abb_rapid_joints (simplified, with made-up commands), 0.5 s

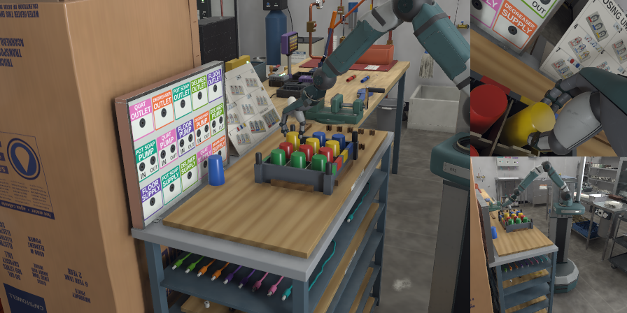R joints 85 34 103 6 0, 125 -599 127, 0 0 -100, 8 -100 0, 38, tips 15 19 124, 24 73 125, 7 71 126. Torso joints 704. Base. Camera 1341 450 689, -62 -69 -37, -73 68 -5
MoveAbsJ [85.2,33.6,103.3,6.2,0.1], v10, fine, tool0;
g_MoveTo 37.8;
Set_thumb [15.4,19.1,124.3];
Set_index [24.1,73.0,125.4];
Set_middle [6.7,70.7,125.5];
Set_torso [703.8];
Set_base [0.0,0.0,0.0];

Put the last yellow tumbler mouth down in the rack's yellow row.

MoveAbsJ [85.1,35.2,103.7,4.1,0.2], v30, fine, tool0;
g_MoveTo 22.7;
Set_thumb [16.6,28.1,123.2];
Set_index [23.2,67.0,124.4];
Set_middle [6.6,66.7,124.4];
Set_base [0.1,0.0,0.0];
